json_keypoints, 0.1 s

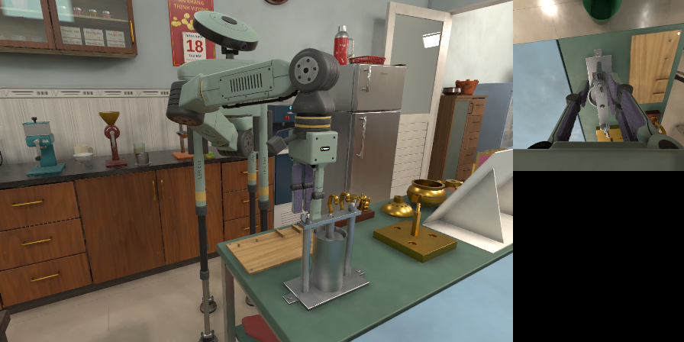R 796 62 191, 0 0 -100, -99 -16 0, 32. Base. Camera 1262 -141 397, -94 20 -26, 21 98 -1
{"arm": {"points": [796.0, 61.7, 311.1, 821.6, 65.7, 191.1, 770.6, 57.6, 191.1]}, "base": [0.0, 0.0, 0.000]}

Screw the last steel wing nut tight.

{"arm": {"points": [779.7, 60.0, 348.7, 828.3, 67.2, 230.3, 739.8, 53.2, 227.1]}, "base": [-0.1, 0.0, 0.000]}
